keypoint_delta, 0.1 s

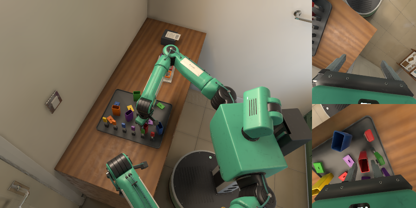R -4 1142 595, 0 100 0, -57 0 -82, 43. L -84 960 224, 0 100 0, 11 0 -99, 110. Base. Camera 2052, 5 84 55, 100 -6 0

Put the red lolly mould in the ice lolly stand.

R500515500499500500499500500 L500500500 B500500500
